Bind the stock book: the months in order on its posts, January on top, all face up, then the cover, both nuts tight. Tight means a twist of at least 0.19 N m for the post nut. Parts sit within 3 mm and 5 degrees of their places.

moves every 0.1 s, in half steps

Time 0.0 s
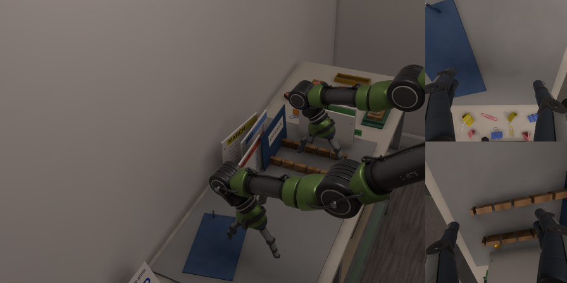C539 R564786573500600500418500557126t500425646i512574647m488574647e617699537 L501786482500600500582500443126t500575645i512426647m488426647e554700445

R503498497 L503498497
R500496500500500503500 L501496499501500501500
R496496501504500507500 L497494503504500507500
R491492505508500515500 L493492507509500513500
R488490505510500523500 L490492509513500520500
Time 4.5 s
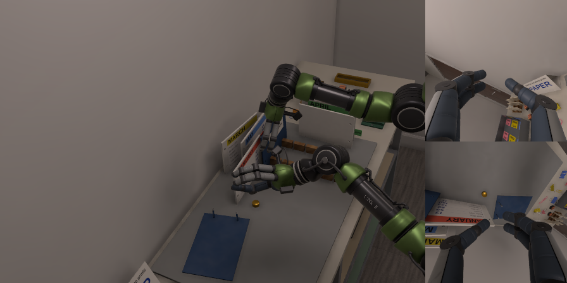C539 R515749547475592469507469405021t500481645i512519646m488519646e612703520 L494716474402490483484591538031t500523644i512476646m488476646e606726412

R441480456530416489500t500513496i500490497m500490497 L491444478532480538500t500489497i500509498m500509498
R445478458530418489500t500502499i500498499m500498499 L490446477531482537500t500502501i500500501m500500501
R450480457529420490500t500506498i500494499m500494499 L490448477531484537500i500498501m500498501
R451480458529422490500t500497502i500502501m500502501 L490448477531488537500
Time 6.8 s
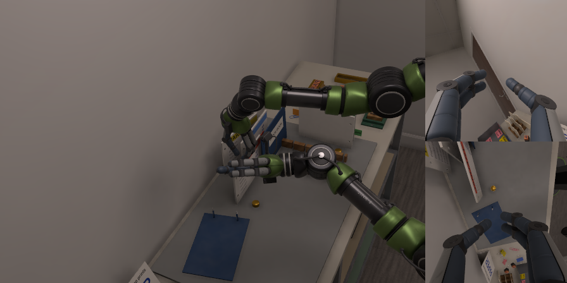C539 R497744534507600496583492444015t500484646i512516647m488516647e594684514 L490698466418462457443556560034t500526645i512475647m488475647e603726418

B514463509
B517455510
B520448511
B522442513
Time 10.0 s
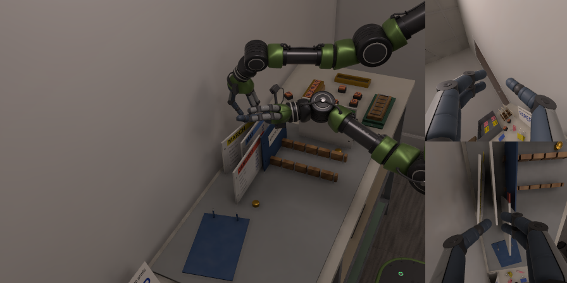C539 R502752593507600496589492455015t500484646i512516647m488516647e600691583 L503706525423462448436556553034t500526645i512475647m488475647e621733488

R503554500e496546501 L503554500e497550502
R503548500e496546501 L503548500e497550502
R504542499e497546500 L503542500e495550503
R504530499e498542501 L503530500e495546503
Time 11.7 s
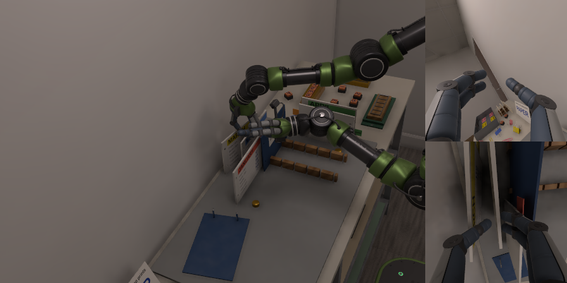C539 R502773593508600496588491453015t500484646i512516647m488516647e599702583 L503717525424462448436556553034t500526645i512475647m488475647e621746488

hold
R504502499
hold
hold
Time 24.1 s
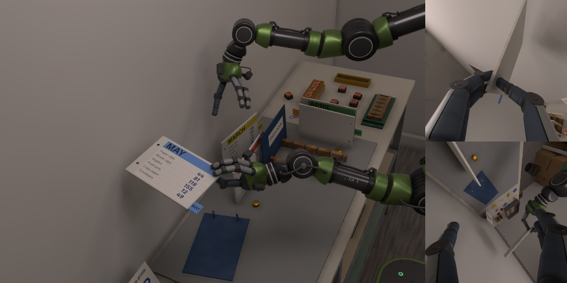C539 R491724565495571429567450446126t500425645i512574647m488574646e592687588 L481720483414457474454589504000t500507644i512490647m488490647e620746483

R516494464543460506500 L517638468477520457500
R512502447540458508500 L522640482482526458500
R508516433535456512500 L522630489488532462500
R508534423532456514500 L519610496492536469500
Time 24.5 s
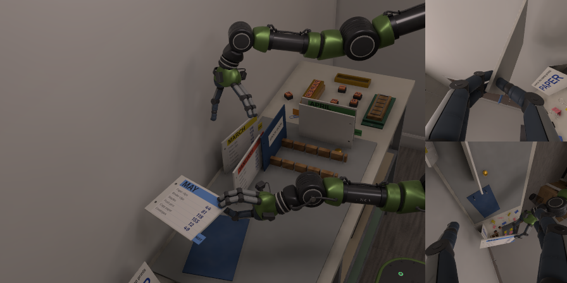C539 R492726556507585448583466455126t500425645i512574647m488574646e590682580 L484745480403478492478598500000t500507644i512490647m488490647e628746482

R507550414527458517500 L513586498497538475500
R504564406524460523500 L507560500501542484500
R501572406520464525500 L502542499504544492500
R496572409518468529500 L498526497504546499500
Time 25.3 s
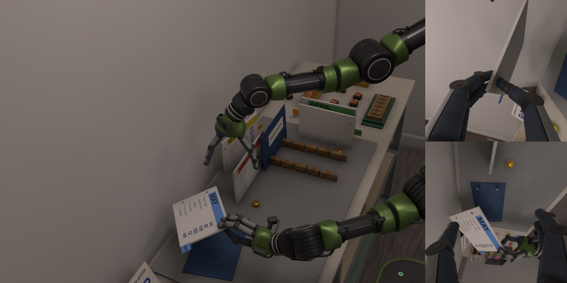C539 R489749528492596474599505487126t500425645i512574647m488574646e595690561 L482763479412483545486599509000t500507644i512490647m488490647e618745479

R489562478526484533500 L488552484494554516500t500486494i500521489
R494566495531482529500 L493558483493556517500
R500564507533484526500 L501554484493552517500
R505554511528486519500 L506548488494544516500
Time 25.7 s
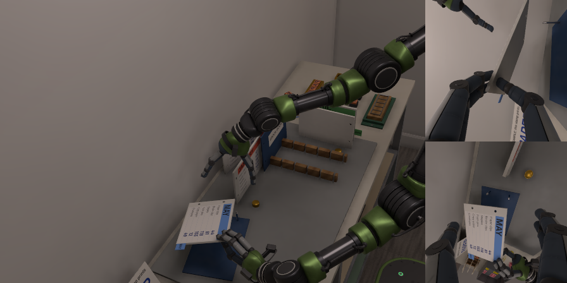C539 R486761527477597490597523500126t500425645i512574647m488574646e598695556 L481773476433478571479597511000t500507644i512491647m488490647e599741469

R507538513521490512500 L510538493497532512500
R507520510512494506500 L509528499499518508500
L507518500
Lm500522488
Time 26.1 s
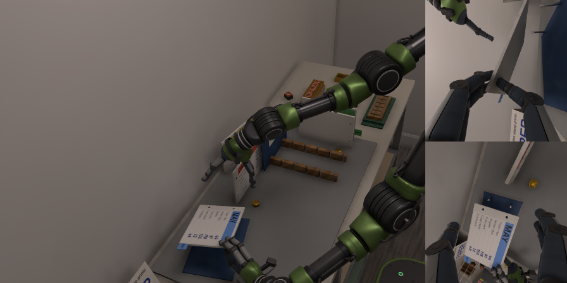C539 R486765528473596497596527505126t500425645i512574647m488574646e600697556 L482779475442475578476596513000t500507644i512491647m488490647e588735463

R507496503501500502500
hold
hold
hold
L504500509501502502500
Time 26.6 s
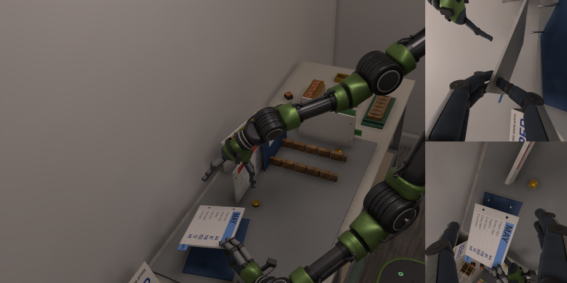C539 R486765528473596497596527505126t500425645i512574647m488574646e600697555 L482779475442476578476596512000t500507644i512491647m488490647e588735463

L504506516
L506512525502504503500
L507516530503504505500t500487495
L505516528
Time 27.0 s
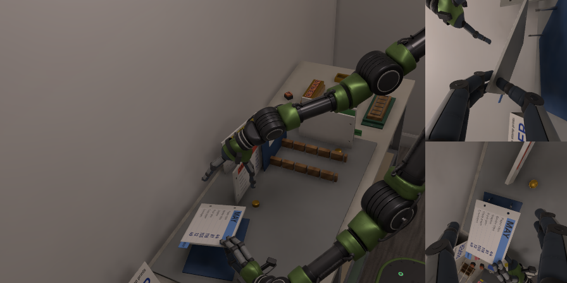C539 R486765528473596497596527505126t500425645i512574647m488574646e600697555 L482781479444474579475596514000t500508644i512491647m488490647e586734463

L505514521502502503500
L505508511
L505502507
L504498502
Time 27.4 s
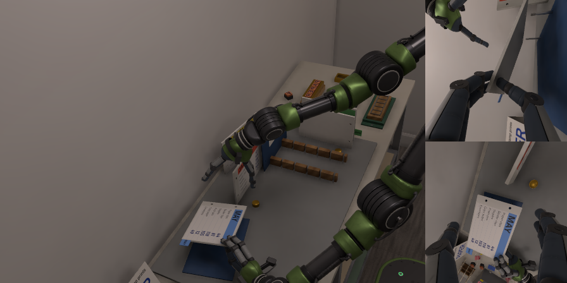C539 R486765528473596497596527505126t500425645i512574647m488574646e600697555 L483784481445473579474595515000t500508644i512491647m488490647e584733463

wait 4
L504496502
hold
L505494504
Li500521488m500523487
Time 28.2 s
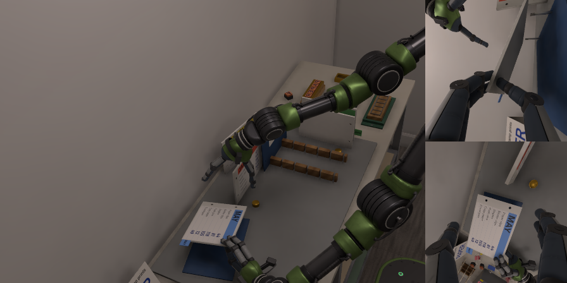C539 R486765528473596497596527505126t500425645i512574647m488574646e600697555 L483784481445473579474595515000t500508644i512491647m488490647e584733463

hold
hold
hold
L504498502500500503500
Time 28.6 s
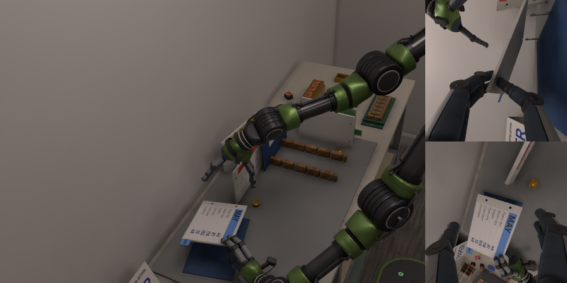C539 R486765528473596497596527505126t500425645i512574647m488574646e600697555 L483784482445473579474596515000t500508644i512491647m488490647e584733463

L506500501498500504500
L506504501
L504506499
L504508499
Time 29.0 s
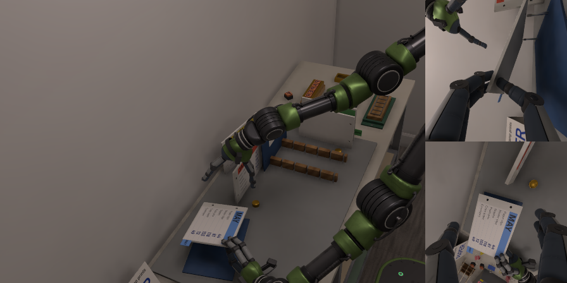C539 R486765528473596497596527505126t500425645i512574647m488574646e600697555 L483785481446473580473595513000t500508644i512491647m488490647e583733463

L503508498
L505508497500500500500
L502504496
L503502498
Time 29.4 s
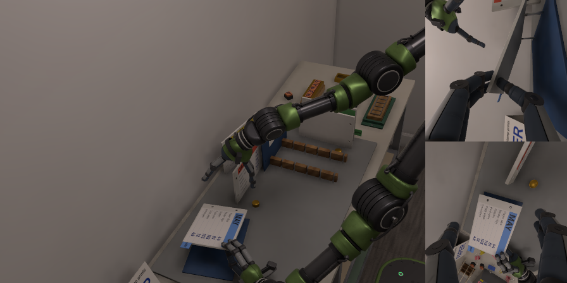C539 R486765528473596497596527505126t500425645i512574647m488574646e600697555 L483787481446474580473595513000t500508644i512491646m488490647e580730461

L503500498
L505498497
L505498497498500501500
L505502497492500499500
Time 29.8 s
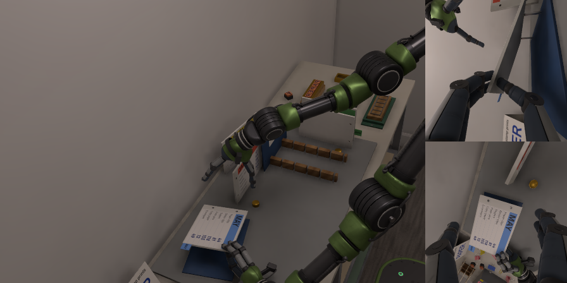C539 R486765528473596497596527505126t500425645i512574647m488574646e600697556 L483788480446474580473595512000t500508644i512491646m488490647e578729460

L502506496485500496500
L503514498474502494500
L503518500467504492500
L504520502460504489500
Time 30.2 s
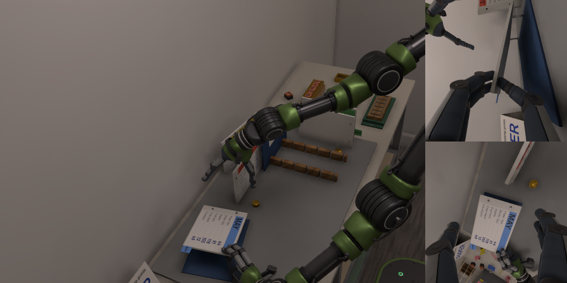C539 R486765528473596497596527505126t500425645i512574647m488574646e600697556 L483792479446490584477597497000t500509645i512492646m488492646e583732462

L504520502460502489500
L503516500459502490500
L503512500461504491500t500484493m500519489
L503510500460504489500
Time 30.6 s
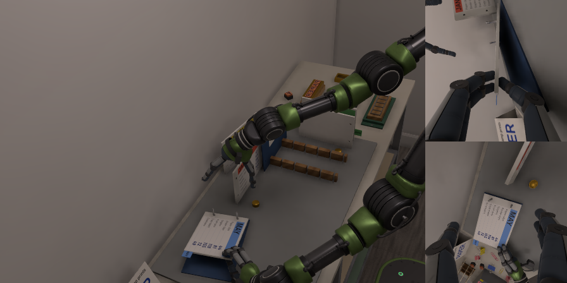C539 R486765528473596497596527505126t500425645i512574647m488574646e600697555 L483795480447511584483596476000t500510646i512492646m488494645e589736466

L503512500460504489500
L502514503459504490500t500482492m500516491
L502514503459504490500
L501512504459504490500t500481491i500519489m500513493
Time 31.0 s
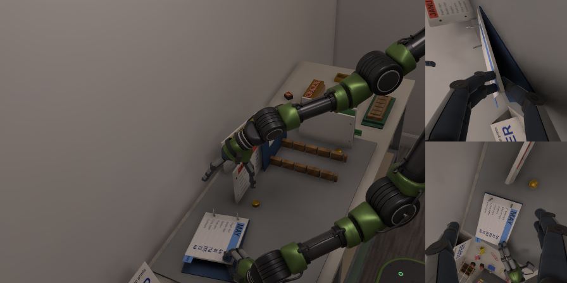C539 R486765528473596497596527505126t500425645i512574647m488574646e600697555 L483799479451538579489587451001t500512647i512492646m488497643e591738470

L501510504459502490500t500480490m500511494
L501510504459502490500
L503508505460504492500t500478489m500509496
L502506503465504493500
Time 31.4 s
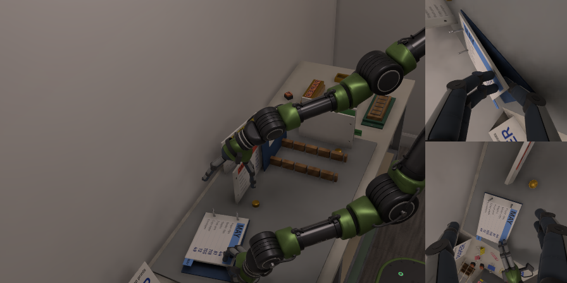C539 R487765528473596497596527505126t500425645i512574647m488574646e600697555 L482801479455557569493574433006t500515648i512488645m488497643e591738473

L502504503471502494500t500475488m500508497
L502504503t500472485i500520493m500510496
L502504503486500498500
hold
hold
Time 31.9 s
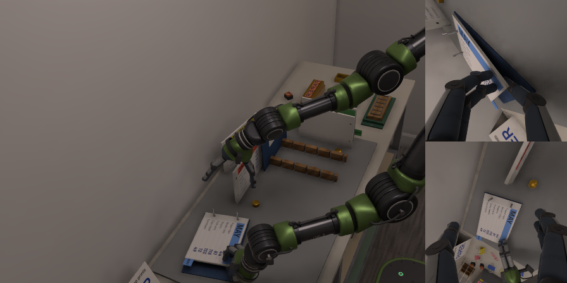C539 R487765528473596497596527505126t500425645i512574647m488574646e600697555 L482801479457563565494570429008t500515647i512486646m488495644e591738474

hold
Lt500475487i500519494m500509496
L503504505t500487493i500509497m500499500
L503502505t500501497i500498500m500488502
L503500505t500507498i500494500m500485503
L502496503t500508499i500495500m500485502
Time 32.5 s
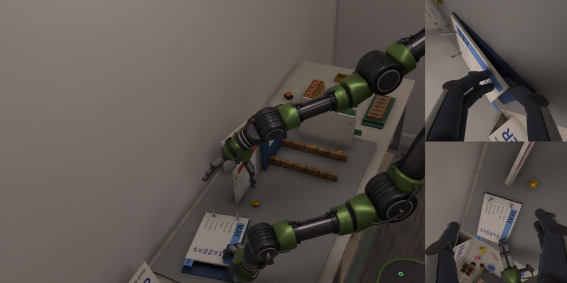C539 R486765528473596497596527505126t500425645i512574647m488574646e600697556 L482802480458564564494569427016t500517645i512482646m488487645e591738474

L508492494t500507499i500495500m500492501
L529492462t500504500i500498501
L552494428
L556490423i500501500
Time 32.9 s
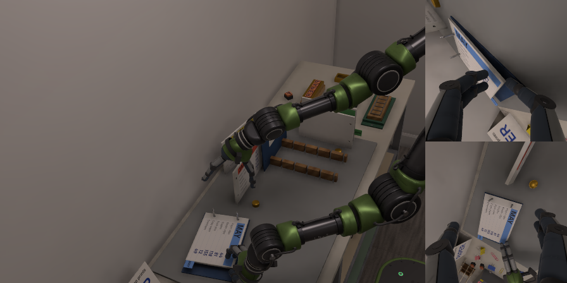C539 R486765528473596497596527505126t500425645i512574647m488574646e600697555 L486801474457565562494567426029t500525645i512478647m488479646e595740474

L544482441t500498500
L527468469t500497500
L512456486
L505464497
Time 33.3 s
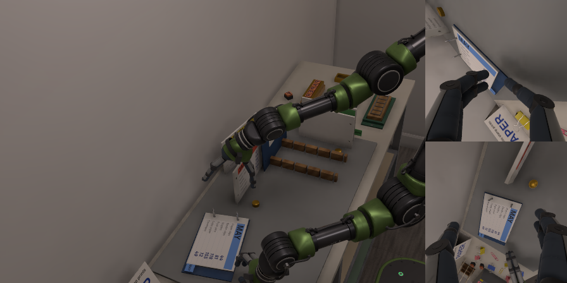C539 R487765528473596497596527505126t500425645i512574647m488574646e600697555 L492796466457565562494567426026t500522645i512479647m488479646e599741472

hold
hold
hold
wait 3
L500498500
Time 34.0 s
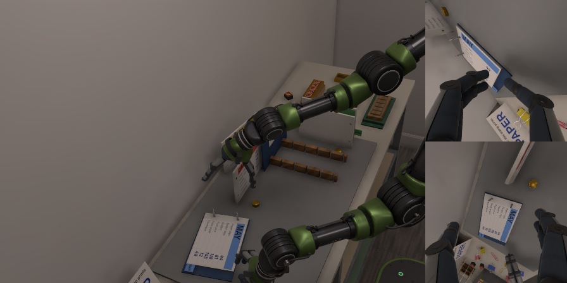C539 R486765528473596497596527505126t500425645i512574647m488574646e600697555 L492794466457565562494567426026t500522645i512479647m488479646e599741472

hold
hold
hold
R501486502 L507498517502500499500t500497500i500503500m500503500
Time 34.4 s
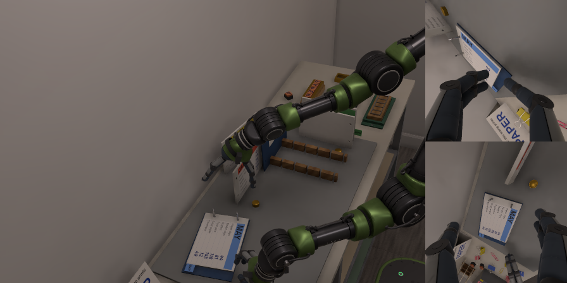C539 R486765528473596497596527505126t500425645i512574647m488574646e600697555 L491794466457565562494567426025t500522645i512479647m488479646e599741472

R497470502 L512500538506502498500t500496499i500504499m500503499
R488440504501500502500 L523504577513502493500t500498500i500502500m500502500
R481416504 L533506612519502489500t500495499i500504499m500504499
R475398503500498503500 L542506637524504485500t500500501i500500501m500500501
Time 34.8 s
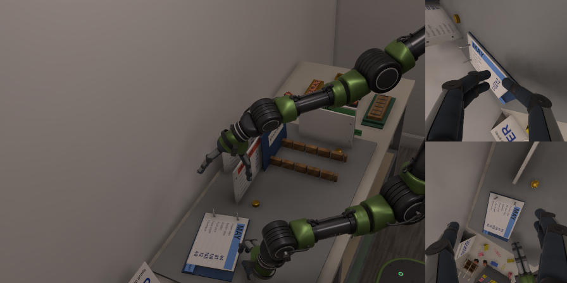C539 R483755528472596498596528506126t500425645i512574647m488574646e599695555 L495795480461562568497573431018t500518645i512483646m488483646e601742475

R477394502 L547504648524504483500t500496499i500503499m500503499
R483400497498498501500 L550504649522504482500t500502501i500499501m500499501
R488406494497498502500 L551500643519504482500i500499500
R495416486494498499500 L554500644516504481500
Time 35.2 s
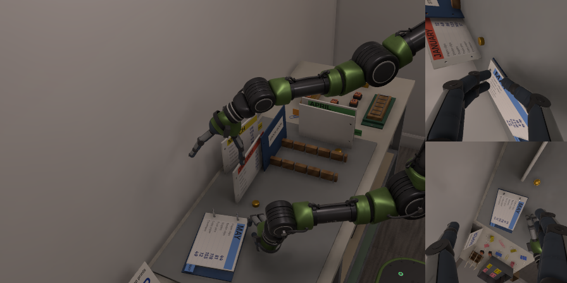C539 R479738527471596496596529507126t500425645i512574647m488574646e596689555 L504796506469557576504581441019t500518645i512483647m488482647e606744480

R500422480492498499500 L558498646515504480500
R505432472490500497500 L564498648509504479500
R510440466490498497500 L569496648504502478500
R514450461492498499500 L576492647496496478500
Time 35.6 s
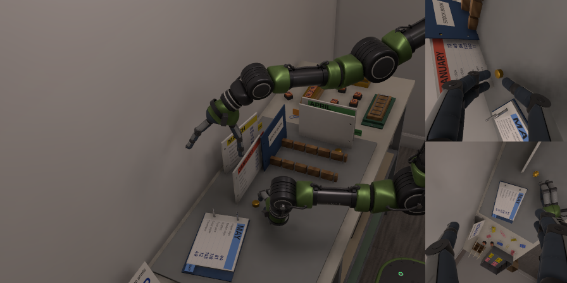C539 R480727522473596490596527506126t500425645i512574647m488574646e595685554 L515796532477557579514582445020t500519646i512482646m488482647e610744484

R517458458496496501500 L579488645493490480500
R517466458498496504500 L575476643491478487500
R515472462503494508500 L569462638491468491500
R512478472509494509500 L553446629497458495500
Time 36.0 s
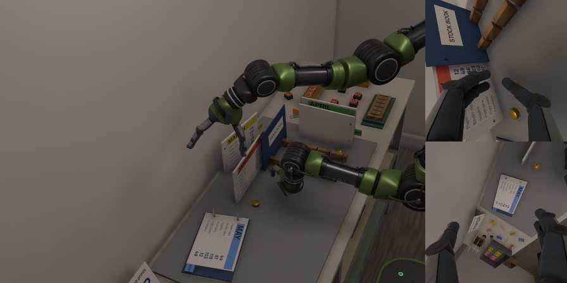C539 R481721515471595489595530508126t500425645i512574647m488574646e596685551 L527792557471563572529577443020t500519646i512482646m488482647e615745488

R508482484513494511500 L540432621504452499500
R504486495514496512500 L528420618513444501500
R501492502514498512500 L522410620519440499500
R499498508515500511500 L522406620525436494500
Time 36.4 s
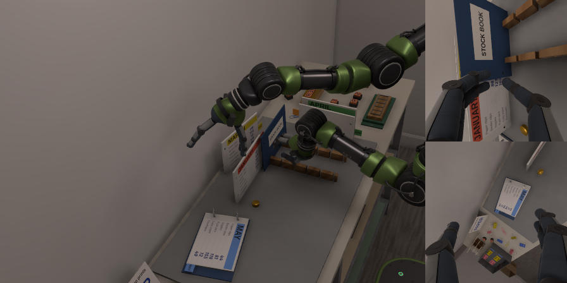C539 R481719514465594497593535513126t500425645i512574647m488574646e597687549 L531778578448559562545580462020t500519646i512482646m488482647e616745492

R498502514514502510500 L528408618532434489500
R496508518511502509500 L539416612536434482500
R497516520509502506500 L548424608537434476500
R495524521507502503500 L558436601534434468500
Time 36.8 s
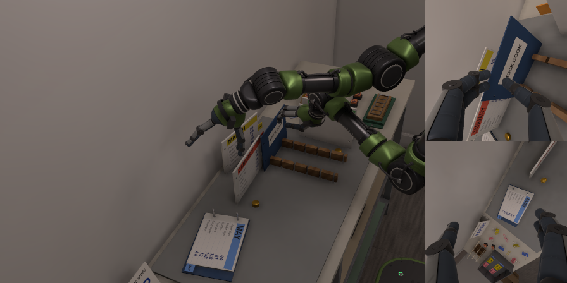C539 R480721517461592504591538515126t500425645i512574647m488574646e598689548 L537763597432554549562578500020t500519646i512482646m488482647e613743501

R495532523504504502500 L569450596532434462500
R493540525 L581466589530434456500
R496548525499504498500 L595480582525434453500
R499556526497504495500 L608492572519434447500
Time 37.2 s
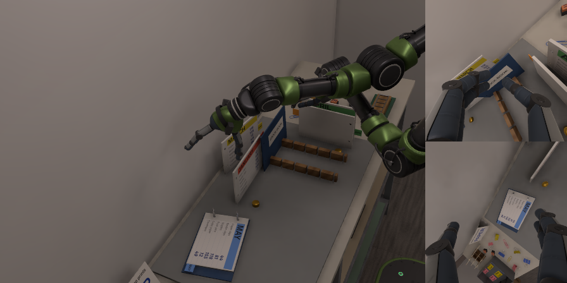C539 R478729521461592505592538513126t500425645i512574647m488574646e598689550 L552758613431566531572557540020t500519646i512482646m488482647e612739513

R500560524494504495500 L619502563514434443500
R503566528494504495500 L624512553508436443500
R504568526491506494500 L629518546504438443500
R509570526490506493500 L634520537499440444500
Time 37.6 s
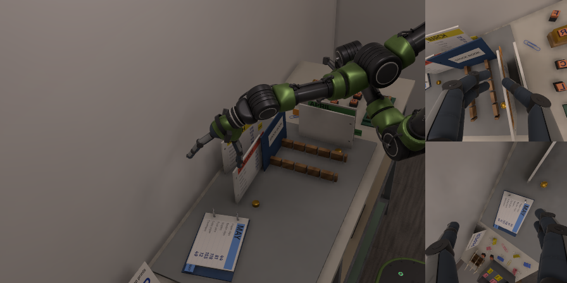C539 R478741525465594502593535509126t500425645i512574647m488574646e597689552 L573760621449586510565530569020t500519646i512482646m488482647e614735524

R510568525489506491500 L635520531496442446500
R511554522490504493500 L615514523495452455500
R510538515 L585510515494466467500
R507518507496502498500 L548504505497482482500
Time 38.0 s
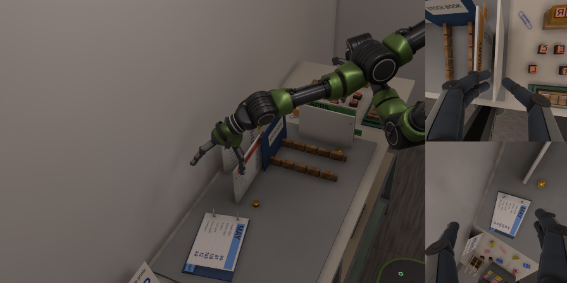C539 R479750529469595498595531505126t500425645i512574647m488574646e596688555 L593763625471596496550518584020t500519646i512482646m488482647e617732531

R507508503 L523500501499492491500
hold
hold
hold
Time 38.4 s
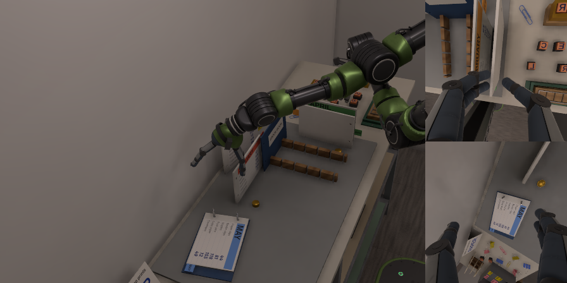C539 R479751529469595497595531504126t500425645i512574647m488574646e595688555 L594763625474596495549517586020t500519646i512482646m488482647e617731532

L500500500
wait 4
L502500499
hold
hold
L500508497
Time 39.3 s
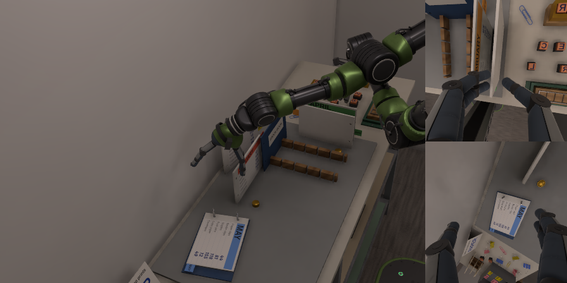C539 R479751529469595497595531504126t500425645i512574647m488574646e595688555 L594764625474596496549517585020t500519646i512482646m488482647e617731532

L498516497
L492530496501498502500
L490538497
L489542498
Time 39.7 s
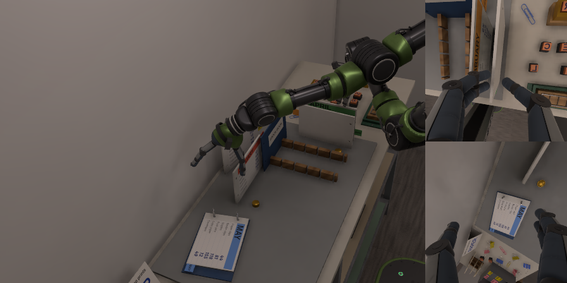C539 R479751529469595497595531504126t500425645i512574647m488574646e595688555 L592768625473596496548517586020t500519646i512482646m488482647e617732530

L490538497
L493532497
L496524498
L499514498
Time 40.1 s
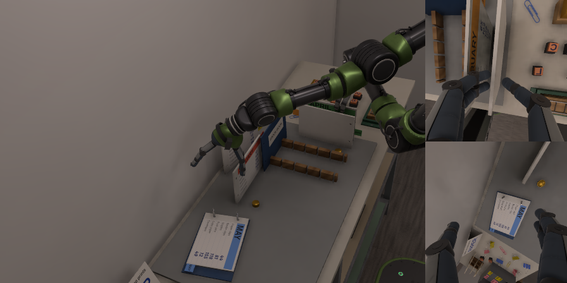C539 R479751529469595497595531504126t500425645i512574647m488574646e595688555 L591774624473596496548517586020t500519646i512482646m488482647e617733529

hold
hold
hold
Lt500495500i500505500m500505500
hold
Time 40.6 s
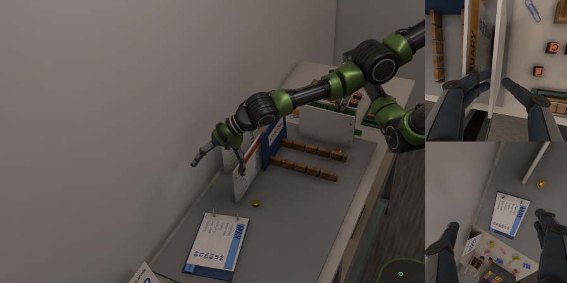C539 R479751529469595497595531504126t500425645i512574647m488574646e595688555 L591775624473596496548517586016t500517646i512484647m488484647e617733529

Lt500495500m500506500
Lt500494500i500505500m500506500
Lt500495500i500505500m500506500
Lt500494500i500505500m500506500
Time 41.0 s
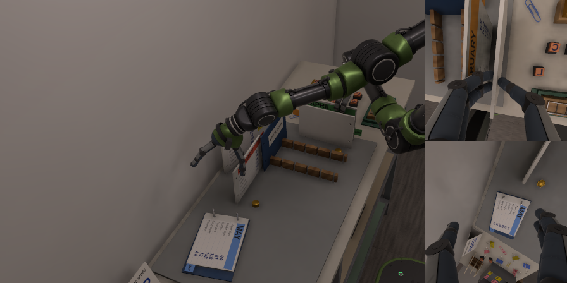C539 R479751529469595497595531504126t500425645i512574647m488574646e595688555 L591775624473596496548517586004t500511646i512489647m488490647e617733529

Lt500497500i500505500m500506500
Lt500495498i500503499m500504498
Lt500487493i500509496m500510495
Lt500479488i500515492m500515491
L502492499t500478487i500517491m500517491
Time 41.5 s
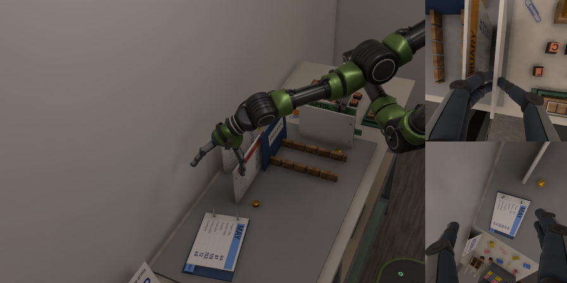C539 R479751529469595497595531504126t500425645i512574647m488574646e595688555 L591775624473596496548517586001t500509645i512491647m488492647e617733529

L502480499t500479488m500518491
R505494497 L500456503501500502500t500480489i500517492
R505490489501498502500 L496430508505500504500
R505478472500496503500 L483406517514502510500
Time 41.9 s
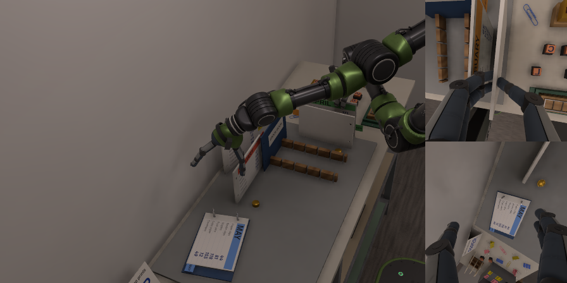C539 R479751528469595497595531504126t500425645i512574647m488574646e595687555 L590769625473596497548517586000t500508645i512491646m488492646e617732530

R504462448501492504500 L468392531529504516500
R506448427499490506500 L452382539539506524500
R508440415499488506500 L445376540545506529500
R510440411499488506500 L441370535548506532500
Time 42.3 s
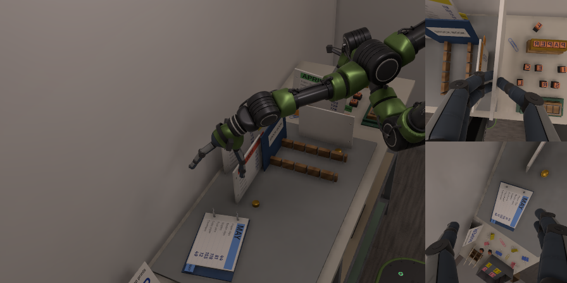C539 R480743517467594495594534509126t500425645i512574647m488574646e596685550 L582749631462591517549505587000t500508645i512491646m488492646e615732530

R512434407500488507500 L440364526548504537500
R516432405500488507500 L439358514550504538500
R520432404500488507500 L440356501548502542500
R523430405499488508500 L441356486547500545500
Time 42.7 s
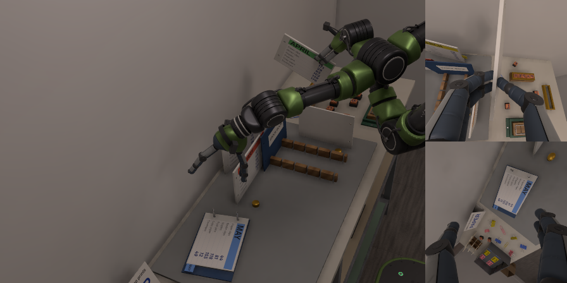C539 R481732501463593493591538516126t500425645i512574647m488574646e597679543 L571725635445572542552490585000t500508645i512491647m488492646e614733528

R526430405497488507500 L440358472544498547500
R527428407497488507500 L441366452541496550500
R530428407499488506500 L439376433536496553500
R532434411500488507500 L440398413527494555500
